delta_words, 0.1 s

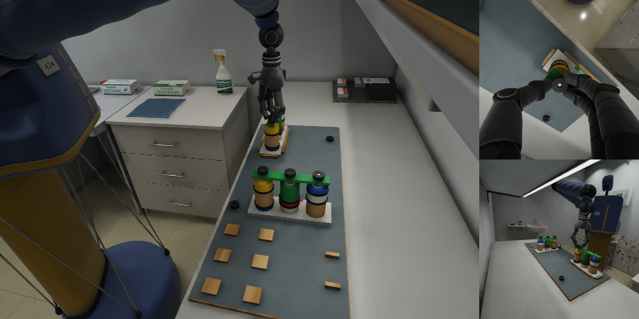R 80 435 911, -1 100 0, -36 0 93, 18, tips 0 -23 175, 15 18 178, -15 18 178. Camera 600, -5 56 83, 100 8 0

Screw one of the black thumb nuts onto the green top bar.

R down 1 near 1 tipnear 1 cw 25 close 15t500513495i500488496m500488496
